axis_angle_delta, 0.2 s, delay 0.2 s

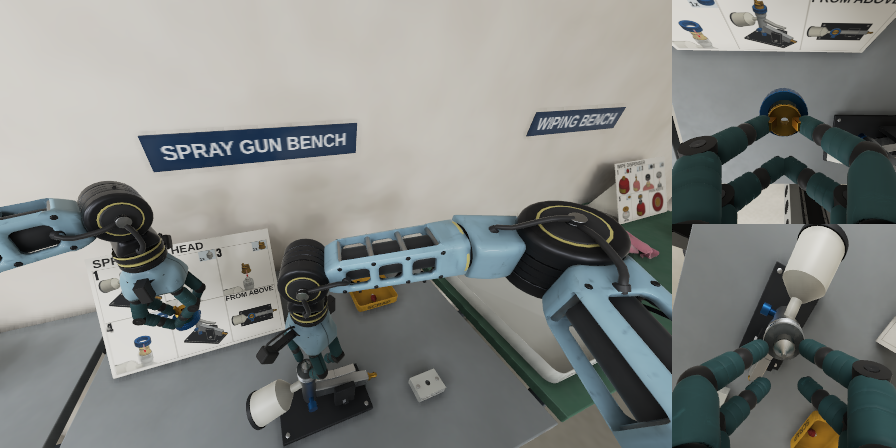R 375 22 187, 0 0 -100, 74 67 0, 24, tips 19 -20 131, 19 20 131, -19 20 131, -19 -20 131. L 428 267 260, 0 0 -100, 25 -97 0, 18, tips 19 17 130, 19 -17 130, -19 -4 125, -19 5 125. Base. Camera 143 -4 633, 84 -6 -54, -7 -100 0

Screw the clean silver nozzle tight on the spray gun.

right position: 0.0 0.1 0.1; rotation: -0.05 0.00 1.00 2.5; gripper: 2.1; thumb: 0.0 0.3 0.0; index: 0.0 -0.3 0.0; middle: 0.0 -0.2 0.0; ring: 0.0 0.2 0.0
left position: 0.0 0.0 0.0; gripper: 0.3; thumb: 0.0 -3.2 -1.7; index: -0.1 4.5 -3.8; middle: 0.0 3.0 -2.3; ring: 0.0 -3.0 -2.4
base: 0.0 0.0 0.0
